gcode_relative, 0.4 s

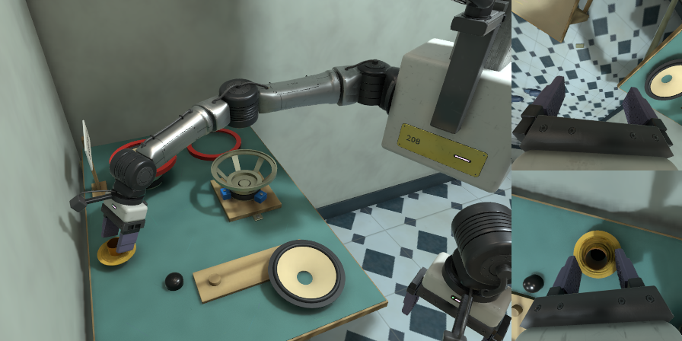R 758 -427 54, 43 0 -90, 0 -100 0, 56. L 554 197 182, 0 0 -100, 0 -100 0, 94. Camera 966 202 688, -58 -55 -60, -69 72 0

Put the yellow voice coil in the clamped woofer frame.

T1 G91 G1 X3.2 Y0.4 Z-7.1
